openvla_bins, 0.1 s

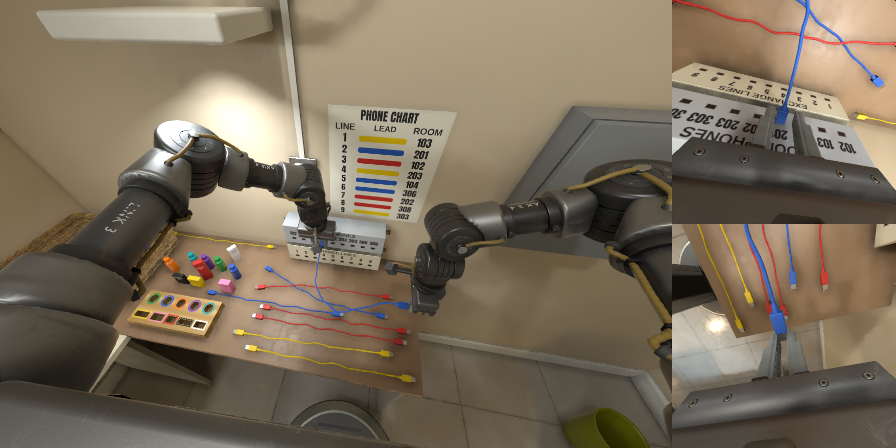R 208 220 602, 0 70 72, 17 -71 69, 10. L -53 67 767, 4 53 85, -99 -11 12, 25. Base. Camera 1572, 0 -70 -72

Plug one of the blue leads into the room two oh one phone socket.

128 128 128 128 128 128 1 129 129 114 121 124 118 57 128 128 128
